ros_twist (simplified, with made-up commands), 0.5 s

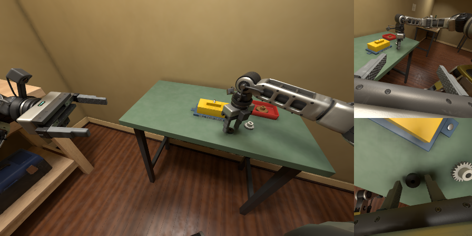R 437 -362 29, 0 0 -100, 9 -100 0, 50. L 429 110 215, -21 -97 -15, -97 22 -5, 110. Camera 121 -24 423, 73 -21 -65, -28 -96 0

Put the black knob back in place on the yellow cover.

right_twist: {linear: {x: 0.000, y: 0.000, z: -0.020}, angular: {x: 0.00, y: 0.00, z: 0.01}}
right_gripper: {position: 0.048}
left_twist: {linear: {x: 0.000, y: 0.000, z: 0.000}, angular: {x: 0.00, y: 0.00, z: 0.00}}
left_gripper: {position: 0.110}
